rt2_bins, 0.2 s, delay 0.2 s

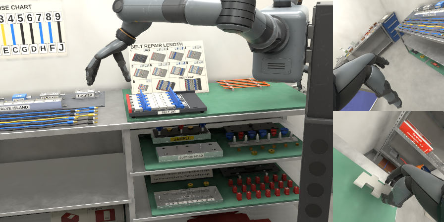R -38 -509 73, 0 -1 -100, -87 -49 0, 32, tips 16 22 123, 26 71 125, 6 71 124, -14 65 121. L 541 403 303, 0 0 -100, -92 -39 0, 96, tips 17 13 122, 29 -106 123, 6 -107 125, -18 -107 121. Base. Camera -87 1515 598, 35 -89 -31, -93 -35 -3

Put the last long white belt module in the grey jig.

0 165 138 129 127 128 126 209 128 128 128 128 128 128 128 128 128 128 128 128 128 128 128 128 128 128 0 128 128 128 128 128 128 128 128 128 128 128 128 128 128 128
